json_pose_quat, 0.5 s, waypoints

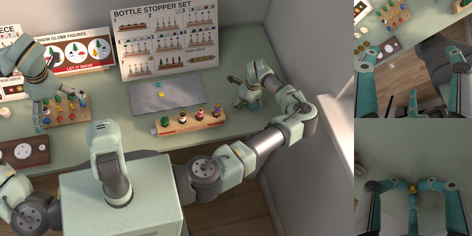R 434 -534 2, 0 0 -100, 27 -96 0, 24, tips 0 -20 132, 17 10 132, -17 10 132. L 351 152 375, 0 0 -100, 0 -100 0, 142, tips 0 82 147, 71 -41 147, -71 -41 147. Base. Camera -248 -54 1315, 45 -13 -88, -22 -98 3
{"right": {"position": [0.434, -0.534, 0.002], "rotation": [0.002, -0.991, -0.136, -0.001], "gripper": 0.024, "thumb": [0.000, -0.020, 0.132], "index": [0.017, 0.010, 0.132], "middle": [-0.017, 0.010, 0.132]}, "left": {"position": [0.351, 0.152, 0.375], "rotation": [0.001, -1.000, 0.000, 0.001], "gripper": 0.142, "thumb": [0.000, 0.082, 0.147], "index": [0.071, -0.041, 0.147], "middle": [-0.071, -0.041, 0.147]}, "base": [0.000, 0.000, 0.000]}

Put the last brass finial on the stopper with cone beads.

{"right": {"position": [0.434, -0.534, 0.001], "rotation": [0.002, -0.991, -0.136, -0.002], "gripper": 0.011, "thumb": [0.000, -0.015, 0.132], "index": [0.011, 0.007, 0.132], "middle": [-0.012, 0.006, 0.133]}, "left": {"position": [0.351, 0.152, 0.376]}}
